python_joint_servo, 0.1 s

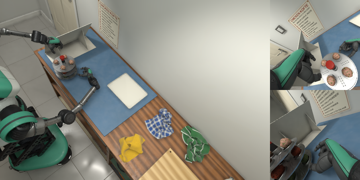R joints 65 8 -38 47 106 -65 0, 614 70 57, -50 80 -32, 85 53 -1, 29, tips 14 16 124, 15 77 126, 6 43 74, -10 40 66, -21 39 59. L joints 145 52 -111 108 87 -80 65, 530 199 254, 0 0 -100, -98 -20 0, 32, tips 14 -14 124, 15 -80 126, 7 -43 74, -10 -41 66, -22 -39 59. Torso joints 206. Base. Camera 226 -820 1354, 42 31 -85, 74 -65 13
right.servo_j([1.132, 0.139, -0.656, 0.821, 1.852, -1.134, -0.005])
right.gripper.move(0.029)
right.move_thumb(0.014, 0.016, 0.124)
right.move_index(0.015, 0.077, 0.126)
right.move_middle(0.006, 0.043, 0.074)
right.move_ring(-0.010, 0.040, 0.066)
right.move_little(-0.021, 0.039, 0.059)
left.servo_j([2.535, 0.912, -1.945, 1.893, 1.511, -1.405, 1.137])
left.gripper.move(0.032)
left.move_thumb(0.014, -0.014, 0.124)
left.move_index(0.015, -0.080, 0.126)
left.move_middle(0.007, -0.043, 0.074)
left.move_ring(-0.010, -0.041, 0.066)
left.move_little(-0.022, -0.039, 0.059)
torso.move(0.206)
base.move(0.000, 0.000, 0.000)

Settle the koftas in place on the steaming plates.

right.servo_j([1.129, 0.140, -0.655, 0.825, 1.853, -1.132, -0.005])
right.move_thumb(0.015, 0.016, 0.124)
right.move_little(-0.021, 0.039, 0.060)
left.servo_j([2.515, 0.947, -1.943, 1.876, 1.543, -1.314, 0.967])
left.gripper.move(0.033)
left.move_thumb(0.015, -0.014, 0.124)
left.move_little(-0.021, -0.039, 0.058)
